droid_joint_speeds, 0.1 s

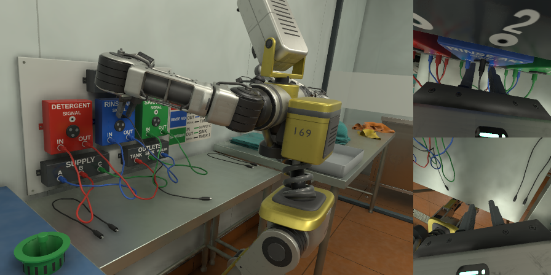R joints 146 96 -119 129 114 -95 17, 298 -307 279, 13 34 -93, 41 -87 -26, 30. L joints 105 41 -94 99 -102 76 -125, 550 157 277, 50 -5 -87, -10 -100 0, 30. Torso joints 378. Base. Camera -264 831 460, 54 -81 -24, -82 -57 8

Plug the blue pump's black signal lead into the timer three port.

[0.00, 0.00, 0.00, -0.01, 0.00, 0.00, -0.01, 0.73, 0.24, 0.04, 0.08, 0.30, 0.10, 0.38, 0.50, 0.72, 0.000, 0.000, 0.000, 0.00]
